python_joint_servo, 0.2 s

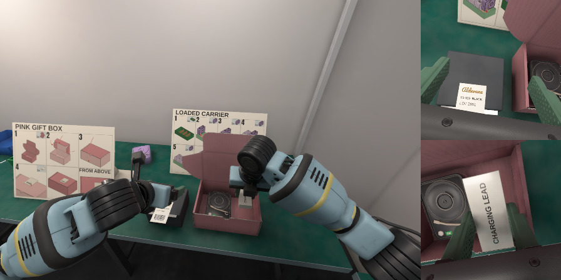R joints 89 13 -59 89 48 -103 -121, 570 -53 124, 24 1 -97, 0 -100 -1, 39. L joints 65 42 -45 133 21 -90 -126, 524 191 175, 76 -6 -64, -8 -100 0, 98. Torso joints 403. Base. Camera 203 12 568, 83 11 -55, 13 -99 0
right.servo_j([1.546, 0.228, -1.028, 1.549, 0.829, -1.803, -2.116])
right.gripper.move(0.039)
left.servo_j([1.136, 0.728, -0.781, 2.318, 0.360, -1.572, -2.199])
left.gripper.move(0.098)
torso.move(0.403)
base.move(0.000, 0.000, 0.000)

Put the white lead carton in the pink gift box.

right.servo_j([1.544, 0.231, -1.027, 1.552, 0.827, -1.801, -2.116])
right.gripper.move(0.035)
left.servo_j([1.060, 0.859, -0.732, 2.393, 0.338, -1.454, -2.189])
